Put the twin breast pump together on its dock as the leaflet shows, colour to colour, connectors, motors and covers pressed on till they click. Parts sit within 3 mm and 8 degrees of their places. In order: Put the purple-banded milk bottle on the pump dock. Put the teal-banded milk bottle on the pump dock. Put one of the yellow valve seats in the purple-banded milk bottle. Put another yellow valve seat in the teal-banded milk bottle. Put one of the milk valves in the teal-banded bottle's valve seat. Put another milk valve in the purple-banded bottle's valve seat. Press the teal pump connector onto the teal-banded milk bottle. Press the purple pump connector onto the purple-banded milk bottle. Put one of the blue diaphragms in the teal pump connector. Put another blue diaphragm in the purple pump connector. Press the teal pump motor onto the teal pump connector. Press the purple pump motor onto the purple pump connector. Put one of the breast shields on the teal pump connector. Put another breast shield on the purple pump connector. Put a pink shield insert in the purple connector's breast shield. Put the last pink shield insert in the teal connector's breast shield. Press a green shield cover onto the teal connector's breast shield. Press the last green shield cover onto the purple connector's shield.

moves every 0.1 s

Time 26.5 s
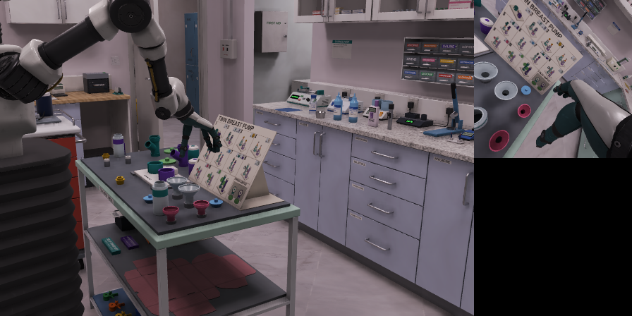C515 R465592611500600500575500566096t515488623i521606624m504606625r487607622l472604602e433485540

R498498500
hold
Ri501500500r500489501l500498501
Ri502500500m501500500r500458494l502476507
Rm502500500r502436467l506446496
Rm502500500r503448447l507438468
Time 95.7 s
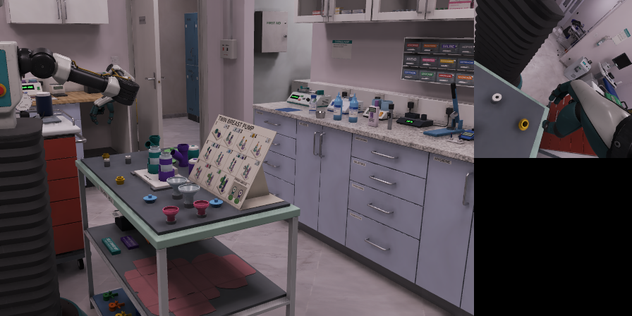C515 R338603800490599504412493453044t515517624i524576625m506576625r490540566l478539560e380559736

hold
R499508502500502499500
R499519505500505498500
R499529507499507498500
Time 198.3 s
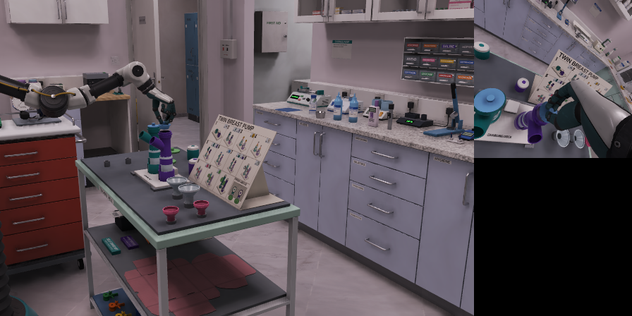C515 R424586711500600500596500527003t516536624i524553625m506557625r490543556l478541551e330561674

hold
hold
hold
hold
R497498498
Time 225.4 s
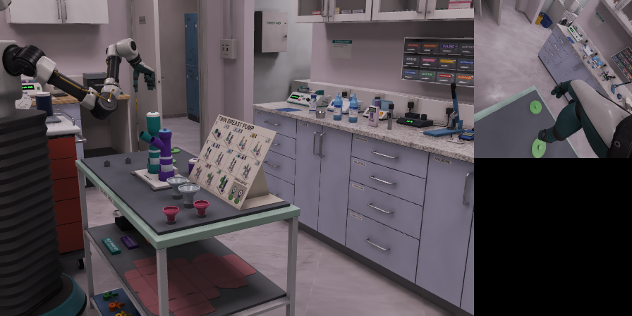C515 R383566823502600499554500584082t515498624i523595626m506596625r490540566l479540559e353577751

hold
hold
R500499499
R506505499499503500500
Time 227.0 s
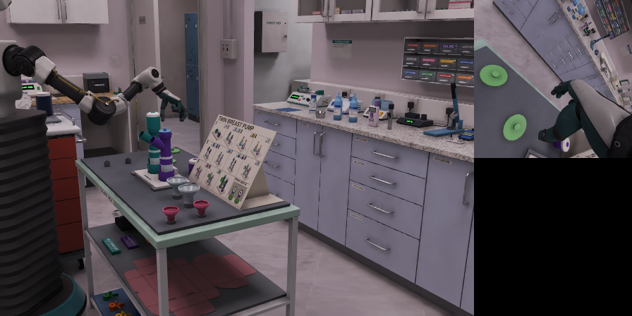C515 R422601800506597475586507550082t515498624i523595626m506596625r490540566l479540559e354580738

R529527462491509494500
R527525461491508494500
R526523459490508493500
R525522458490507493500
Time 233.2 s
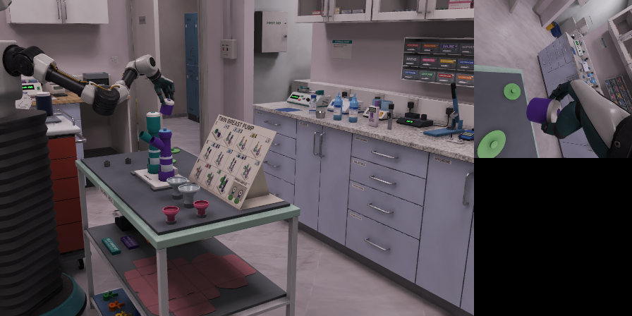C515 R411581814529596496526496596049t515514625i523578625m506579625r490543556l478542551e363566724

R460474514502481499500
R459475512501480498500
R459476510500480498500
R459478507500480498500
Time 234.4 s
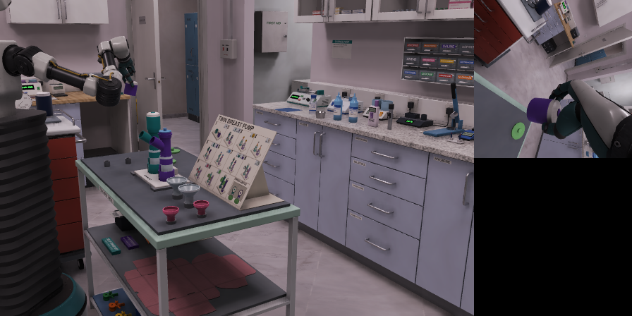C515 R367560820534592520454498589049t514514625i523577625m506579625r490543556l478542551e367557722

R480494498499491498500
R486495498500494499500
hold
hold
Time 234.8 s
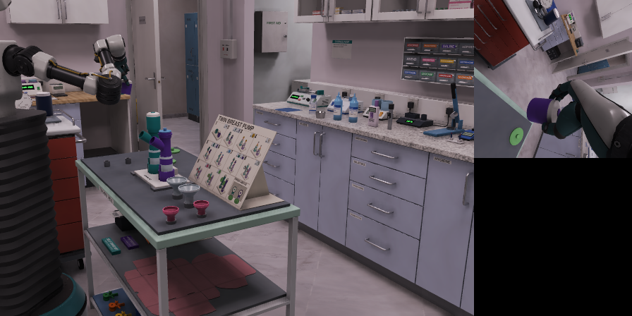C515 R362559819534591523446499584049t514514625i523577625m506579625r490543556l478542551e368555721

hold
hold
hold
R498498503
hold
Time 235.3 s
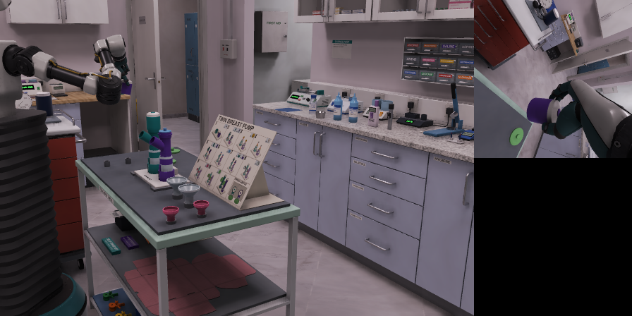C515 R362559819534591523446499584049t514514625i523577625m506579625r490543556l478542551e368556722

R498498503
hold
hold
hold
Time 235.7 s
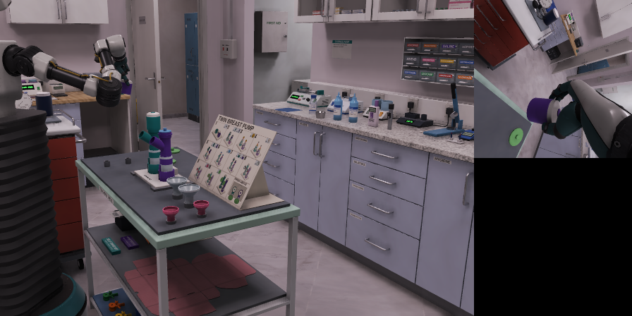C515 R362559820534591523446499584049t514514625i523577625m506579625r490543556l478542551e367558724

B499499498
B498495493
B495489484
B492483475
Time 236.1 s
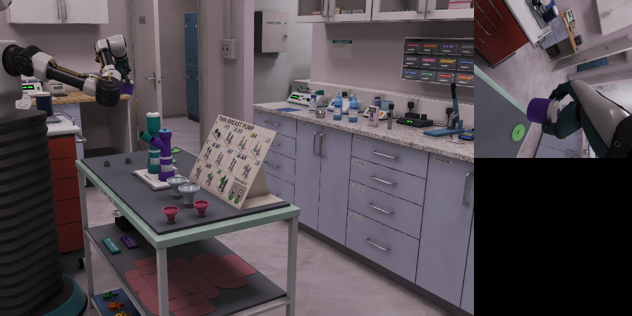C515 R366559815534591521449499586049t514514625i523577625m506579625r490543556l478542551e368558719

B488477467
B486472460
B484469454
B482466450
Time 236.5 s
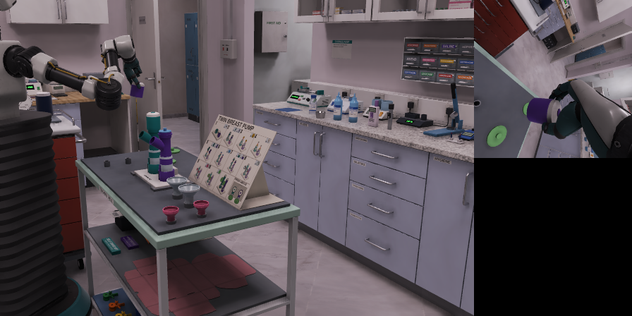C515 R384560789536592517460499592049t514514625i523577625m506579625r490543556l478542551e374557697

B480463446
B480462445
B480462443
B480463444
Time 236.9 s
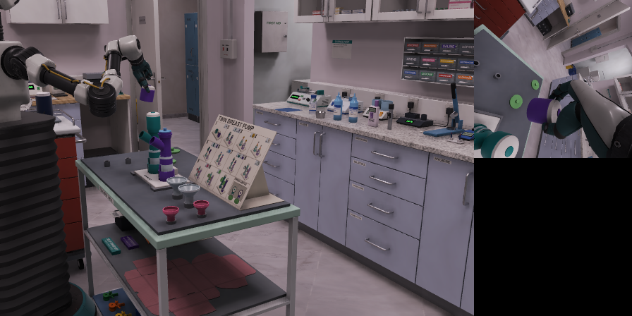C515 R401559753539591511475499597049t514514625i523577625m506579625r490543556l478542551e377558664

B480464446
B482466449
B484469454
B486473460
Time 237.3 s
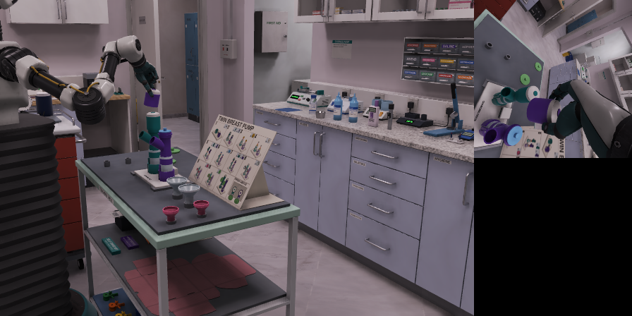C515 R412559719540591506489498599049t514514625i523577625m506579625r490543556l478542551e375558634

B489478467
B492483475
R499498504499500500500 B495489484
B497495493
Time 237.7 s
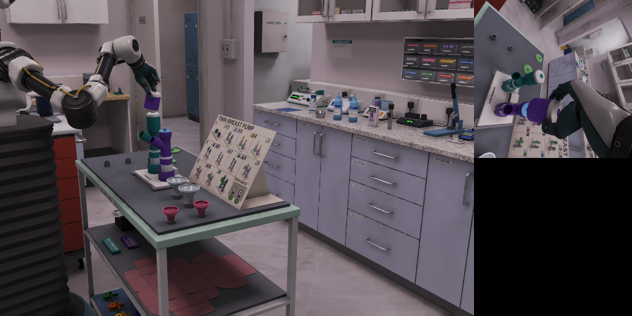C515 R415559703540591503495499600049t514514625i523577625m506579625r490543556l478542551e372558619

hold
hold
R501498503
hold
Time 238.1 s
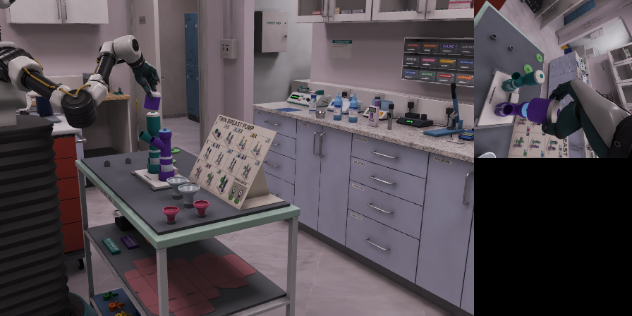C515 R415559704540591503495499600049t514514625i523577625m506579625r490543556l478542551e372559618

hold
hold
hold
hold
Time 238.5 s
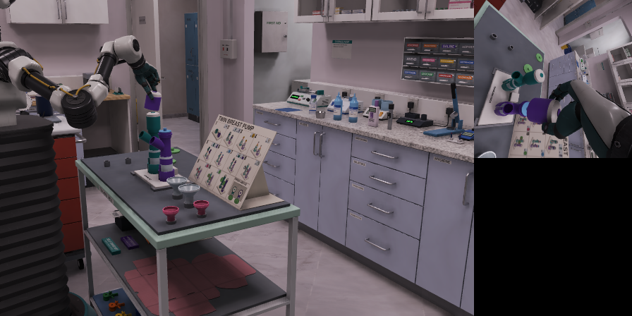C515 R415559703540591503495499600049t514514625i523577625m506579625r490543556l478542551e372558618

hold
hold
R509501503501501499500
R519505505501501498500
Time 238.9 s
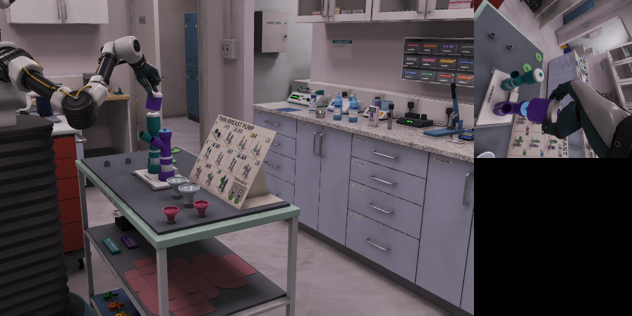C515 R417560704541591503496498600049t514514625i523577625m506579625r490543556l478542551e372560619

R525512509501501498500
R525516512500501499500t504540488m501481494
R521520514
R516521515499500500500
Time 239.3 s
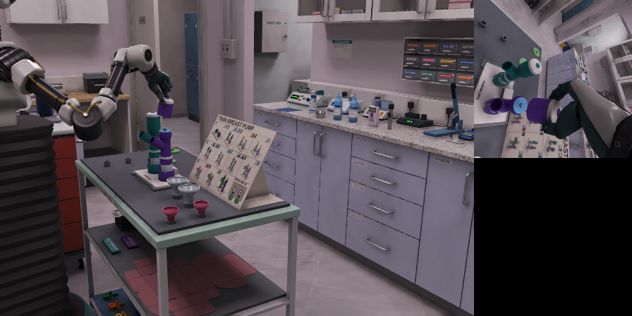C515 R427568708542591503497498600049t514514625i524577625m507579625r490543556l478542551e372573634

R509520513499500500500
R505518510498500501500
R501514505
R500510503
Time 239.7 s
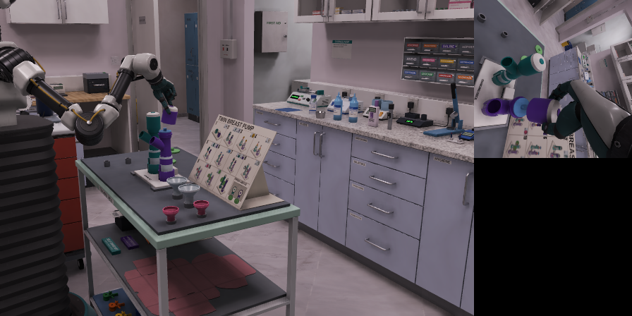C515 R430575711540591501497500600049t514514625i524577625m507579625r490543556l478542551e370580645

R499505501
hold
Rt505540488
hold
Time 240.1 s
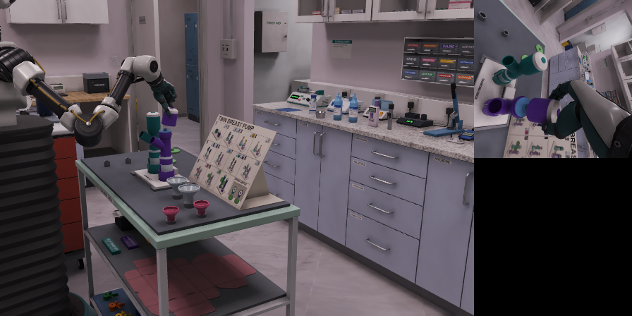C515 R430577712541591501497500600049t515513625i524577625m507579625r490543556l478542551e369581645

hold
hold
hold
R497497499
hold
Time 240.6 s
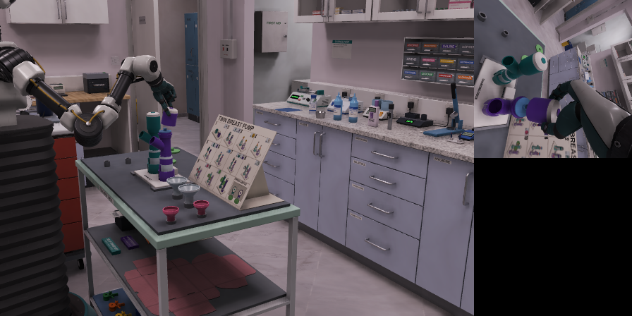C515 R429576711541591501497500600049t515513625i524577625m507579625r490543556l478542551e369581644

hold
hold
R496507500500499501500
R493515500499499502500
R494516500
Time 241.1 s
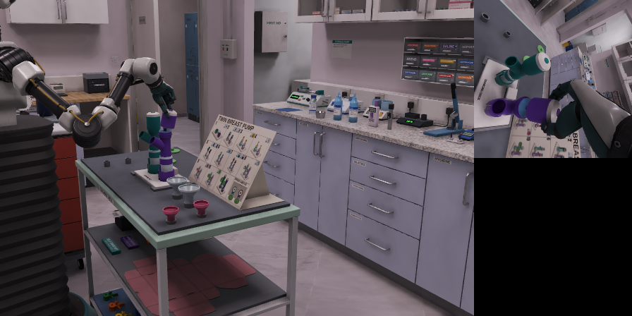C515 R428580711539592501496500600049t515513625i524577625m507579625r490543556l478542551e368582643

R496508500500500501500
R496503500
R495500500
R494499501500500498500
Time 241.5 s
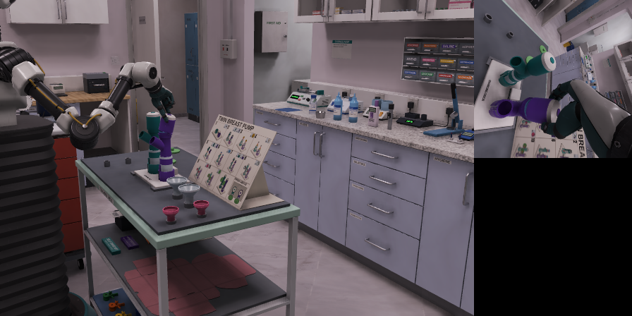C515 R427583711538592501496500600049t515513625i524577625m507579625r490543556l478542551e367583641

R492499501500500496500
R491500500500500492500
R490501500500500488500
R489503500500500485500
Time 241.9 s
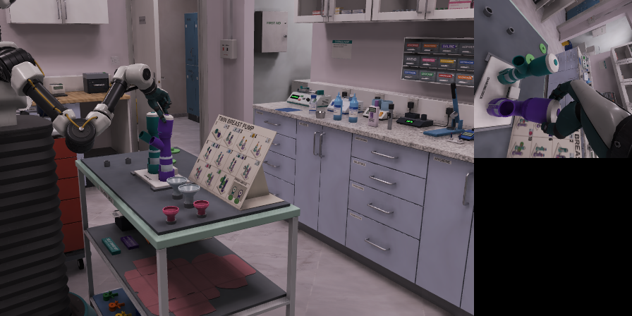C515 R425583711548588501496501600049t515513625i524577625m507579625r490543556l478542551e363586638

R490503501501500485500
R494504501501500490500
R499504501
hold
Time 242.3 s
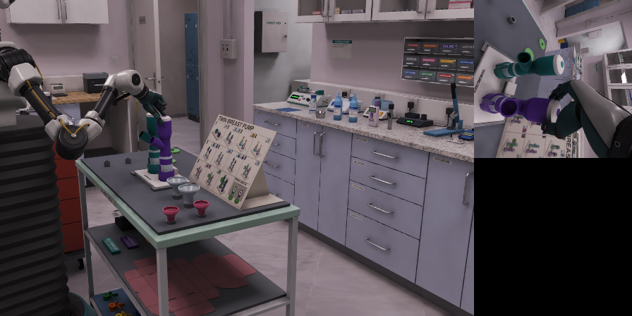C515 R423585711560580502496500600049t515513625i524577625m507579625r490543556l478542551e357590636

hold
R499500501
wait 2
R498505500499500501500
R498511499499499503500
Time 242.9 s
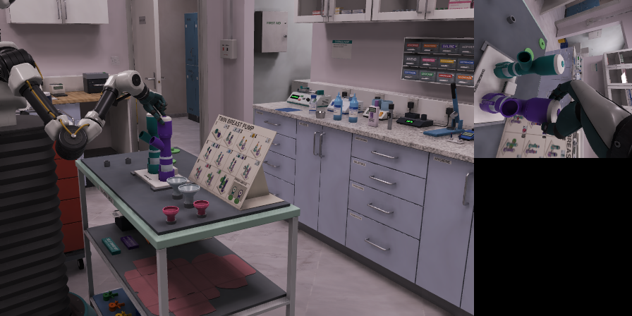C515 R423585711560580502496500600049t515513625i524577625m507579625r490543556l478542551e357590636

R497516499498499504500t506540488m499481495
R498519498497499505500
R500519498t506540489i499481496m499481495
R502517498
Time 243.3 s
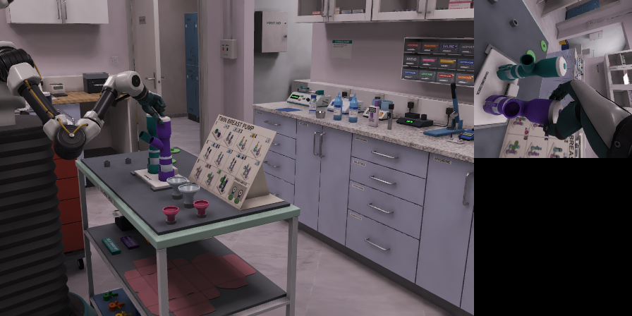C515 R422587711558581503495500600049t511513624i522577625m505579625r490543556l478542551e357590635

R504510499499501502500
R504502500500501500500
R504496500500500498500
R502491501500500498500
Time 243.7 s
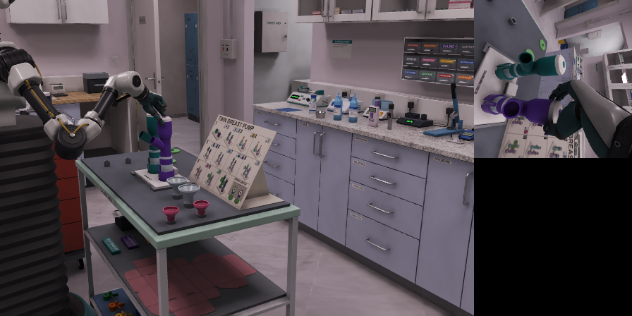C515 R423586711559581503496499600049t511513624i524577625m505579625r490543556l478542551e357589634

R500491502
R498492503500500499500t504540488m500481494
hold
hold
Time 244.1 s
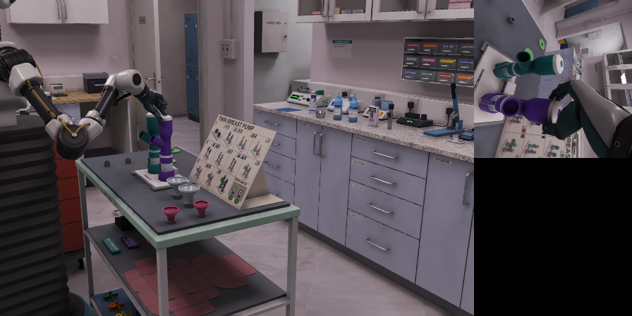C515 R423585711559580503496500600049t513513624i524577625m506579625r490543556l478542551e357589636

hold
hold
R499501500t503540488
R498504501499499499500
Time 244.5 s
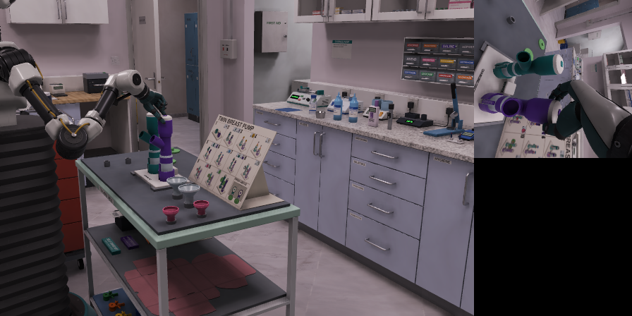C515 R423585711560580503496500600049t513513624i524577625m506579625r490543556l478542551e357589635

R497504501
hold
hold
hold
Rt502540489
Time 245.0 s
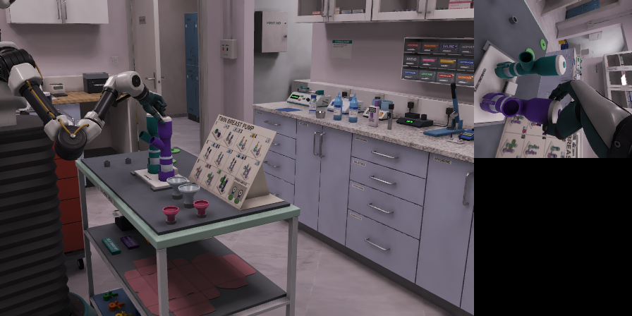C515 R423586711560580503495500600049t512513624i524577625m506579625r490543556l478542551e356590635

hold
R500499501
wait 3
Rt501521497i499490499m500490498
Rt501500500i500499500m500499500
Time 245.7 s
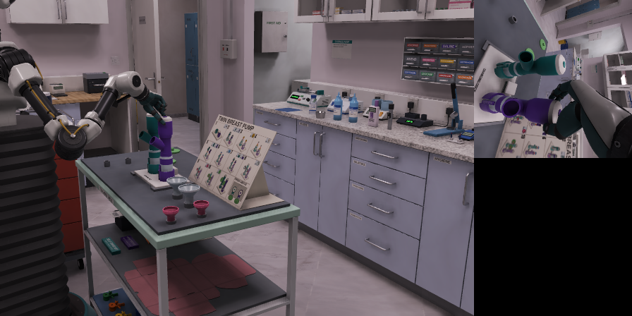C515 R423586711560580503495500600050t511513624i524577625m506579625r490543556l478542551e357590635

Rt500498500i500502500m500502500
Rt500497500i500504500m500504500
Rt501491499i500511500m500511500r500499502l500499501
Rt502486499i500517500m500516500r500496504l500498504
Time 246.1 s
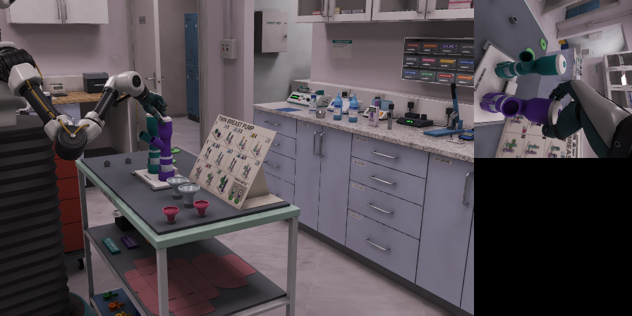C515 R423586711560580503495501600059t512508624i524582625m506584626r490543556l478542552e357590635

R499498501t503491500i500511500m500509500r500499505l500499503
Rt502497501r500499503l501499505
R499497501t501496501i500504500m500504500r500501504l501499504
R499488501t501493500i500509500m500508500l501499504
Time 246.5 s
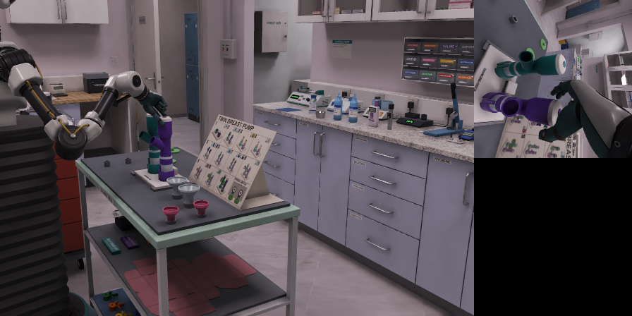C515 R423586711560580503495501600080t514499625i524594626m506594626r490541561l479539557e357590635

R499477501r500501503l500500502
R504469498499501501500r500500502l500500502
R512468493498503503500l500500501
R525474482495506508500r500499501
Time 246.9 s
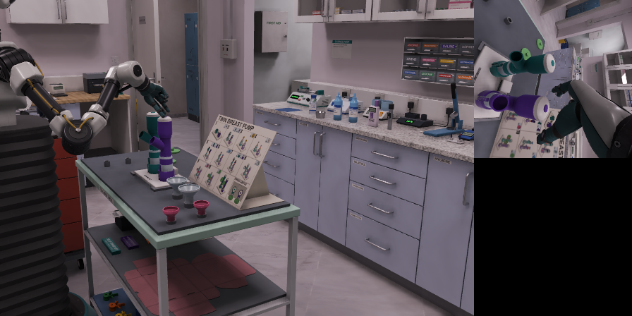C515 R425576709559581501496502600095t515492624i524602625m506601626r490541565l478539560e363584636

R535483471493508513500r500499501
R538489463494510515500
R537491459495510516500
R532494456497510516500
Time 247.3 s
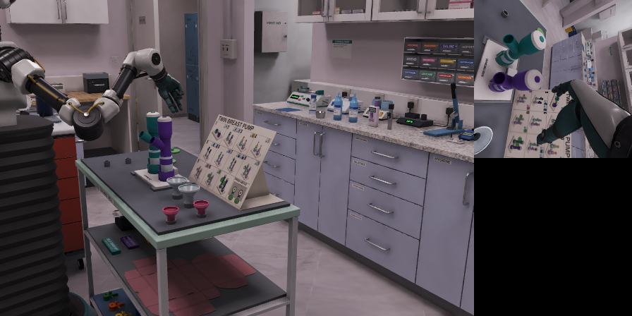C515 R440571695541590487508510599095t515492624i524602625m506601626r490540566l478539560e373571635

R527499455499510517500
R522506454501510517500
R520512453503511516500
R517519451504512515500
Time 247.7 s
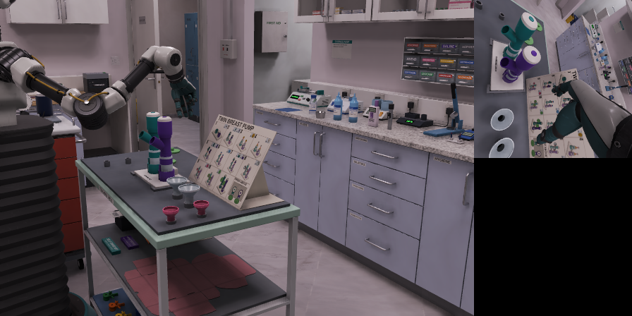C515 R449574676516597484519513597095t515492624i524602625m506601626r490540566l478539560e377561630

R514525451505512513500
R511531455505512511500
R509536458506512509500
R507543465506511506500
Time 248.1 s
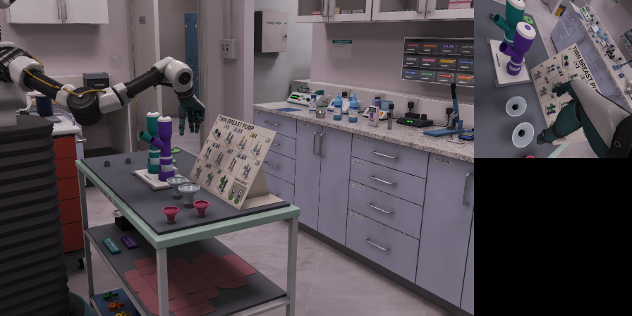C515 R454587658497600491533509594095t515492624i524602625m506601626r490540566l478539560e375557622

R505547471505510502500
R502548479504508499500
R501547483503507498500
R499543488502505497500
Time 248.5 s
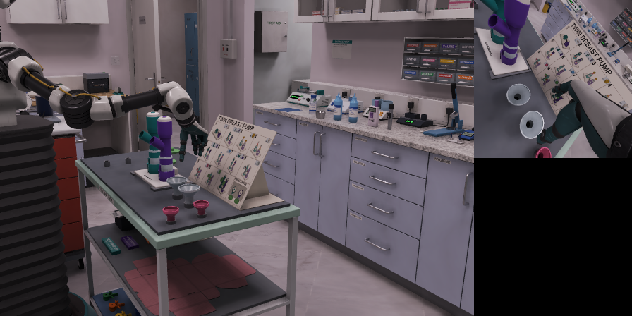C515 R456607648495600498544504590095t515492624i524602625m506601626r490540566l478539560e371559617

R497539492501504497500
R495532494501503497500
R495527495500503497500
R496521496500502497500
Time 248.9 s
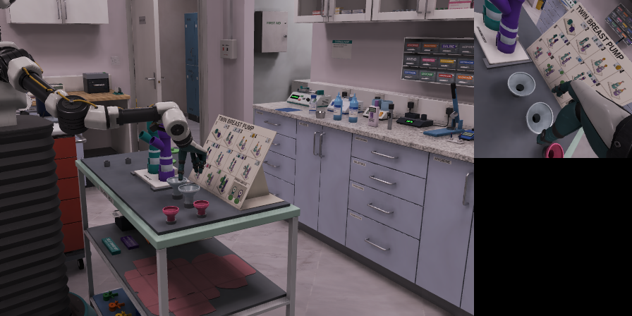C515 R455621645498600500549501587095t515492624i524602625m506601626r490540566l478539560e367563615

R496516497
R497509499
hold
hold
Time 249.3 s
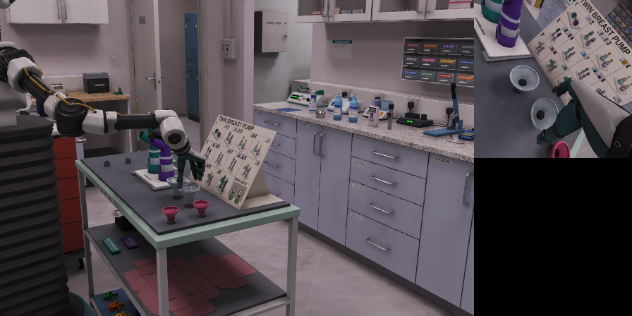C515 R455627644500600500549500587095t515492624i524602625m506601626r490540566l478539560e366565615

hold
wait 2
R497497500
hold
R498497500
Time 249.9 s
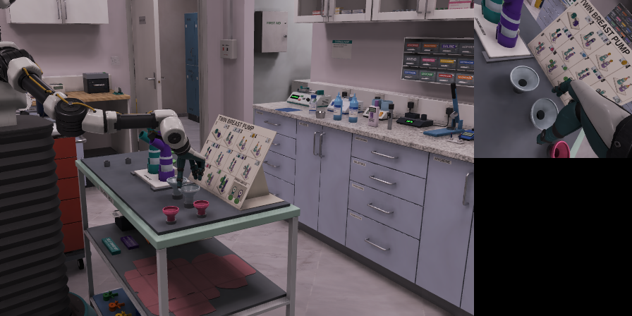C515 R455626644500600500549500587095t515492624i524602625m506601626r490540566l478539560e366564615

hold
hold
hold
R498508501t500506500i500497500m500496500
R498517501
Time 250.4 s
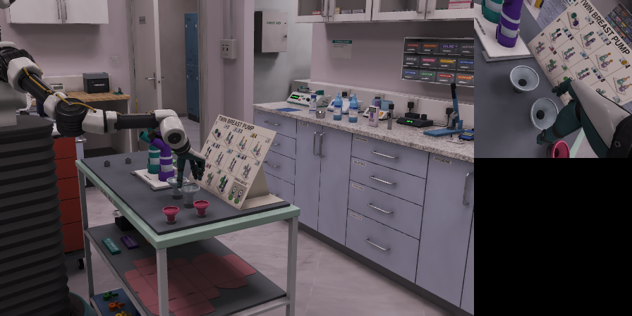C515 R455627643500600500549500587093t515493624i524601626m506601626r490540566l478539560e366565615

R498515501t500506500i500496500m500496500
R498506501t500505500i500496500m500496500
Rt500506500i500496500m500496500
R498499501500500499500t500506500i500496500m500496500
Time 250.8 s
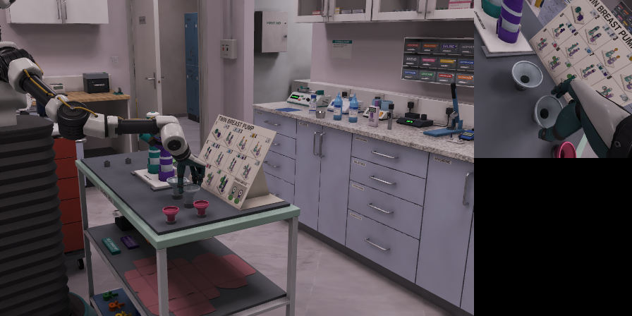C515 R455632644500600500549500587079t515501624i524595626m506595626r490540566l478539560e366568618

Rt500506500i500497500m500495500
Rt500506500i500497500m500495500
Rt500505500i500497500m500495500
Rt499500500i500497500m501500500
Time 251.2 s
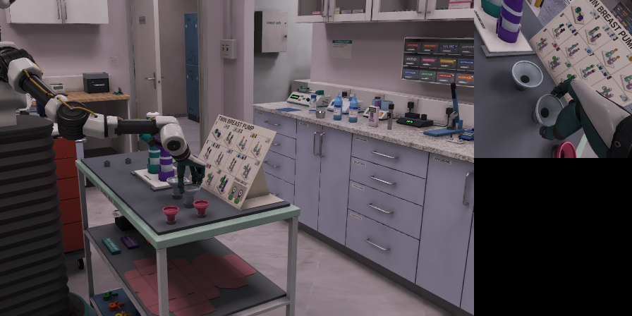C515 R455632644500600500549500587071t516505624i524592626m506591626r490540566l478539560e366568618

Ri500496500
R498492500t500507500i500499500m500497499
R498481500t501515500i499497500m500493499r500500497l501500497
R494474497499499503500t502521499i499494500m500491499
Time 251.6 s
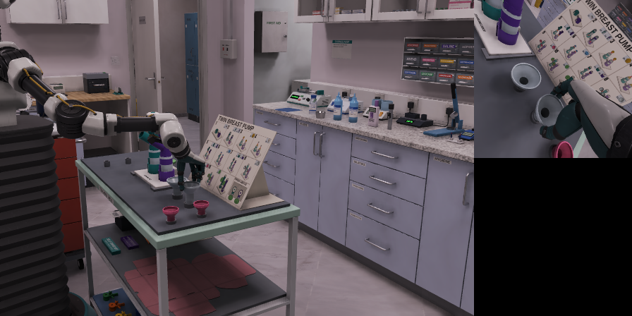C515 R455628643500600500549500587069t515507624i524591625m506591625r490540564l479539558e366566616

R487473493499497509500r500500497
R481475489499495513500t501519499i499491501m500490500r500500497l501500497
R480474488499493514500
R480475488499493513500m500489499r500500497
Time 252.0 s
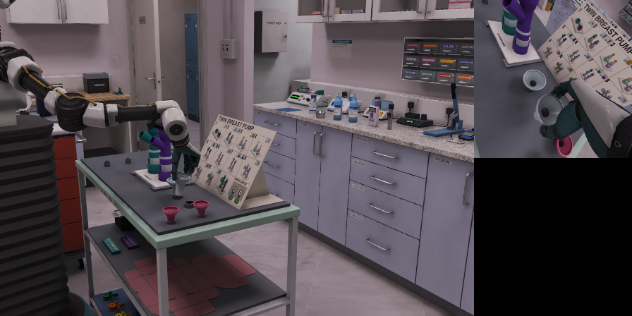C515 R448618639484599498542509591069t516507624i524591626m506591626r490540561l479539555e368560614

R481476489500494512500r500500497l500500498
R483480490500496510500
R486483493500496508500
R489487495500497506500m500490499r499501498l500501498
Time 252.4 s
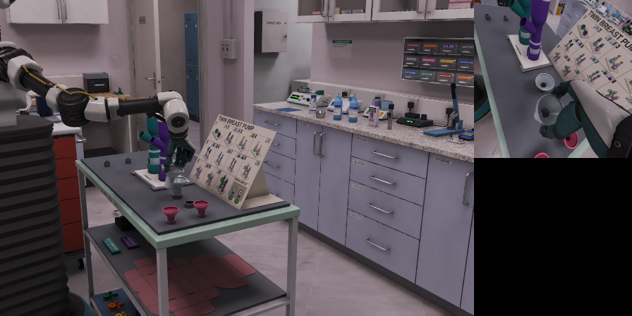C515 R442611635471596496534514593068t516507625i524591626m506591625r491540558l479539553e370556614

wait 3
Rt500519498r500502499l500501499
hold
hold
R497499501
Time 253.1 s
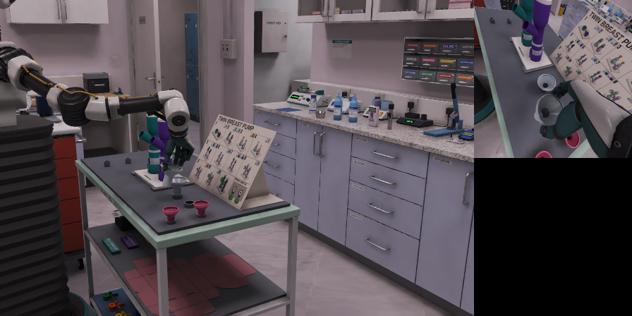C515 R441610635470595496533514593068t515507624i524591626m506591625r490542556l478541551e370556614

hold
hold
hold
B497500502
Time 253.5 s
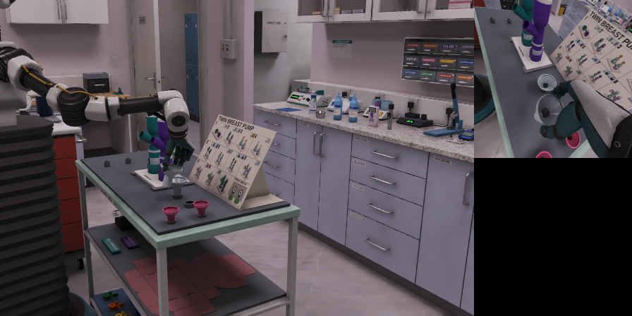C515 R441611635470595496533514593068t515507624i524591626m506591625r490543556l478541551e370556614

B488500510
B474499520
B461498531
B449497539
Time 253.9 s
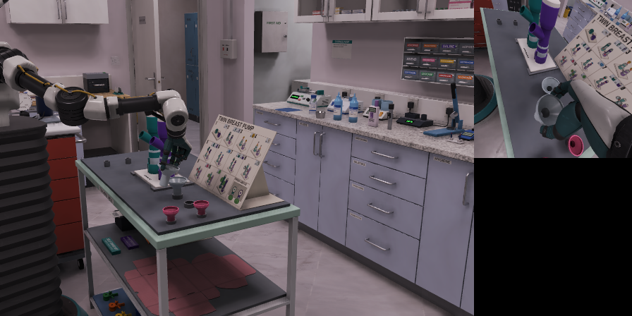C515 R437611638470595494527515595068t515507624i524591626m506591625r490543556l478541551e367555612

B441496546
B436495550
B436495551
B437496550
